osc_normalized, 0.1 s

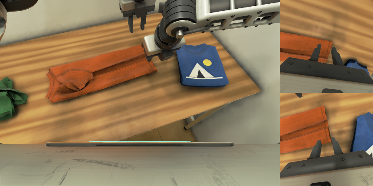R 433 -54 886, 35 13 -93, 34 -94 0, 34. L 566 12 907, 10 3 -99, 34 -94 0, 36. Base. Head 0 63. Camera 103 0 1242, 45 0 -89, 0 -100 0

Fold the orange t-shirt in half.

[-0.001, -0.004, -0.034, -0.007, 0.007, 0.000, 0.38, 0.000, -0.020, -0.042, 0.000, 0.000, 0.000, 0.35, 0.000, 0.000, 0.000, 0.000, 0.000]
